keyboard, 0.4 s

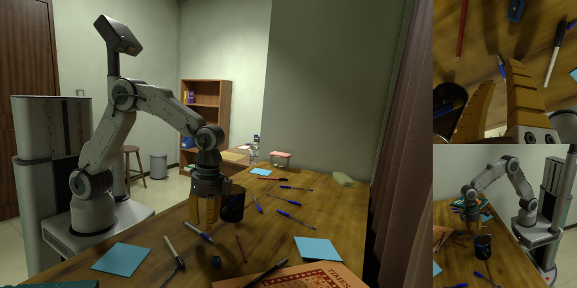R -13 355 592, 0 100 0, -72 0 -69, 37. Camera 403, 1 21 98, 100 -5 0

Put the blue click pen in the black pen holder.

> f25 w1 q1 x1
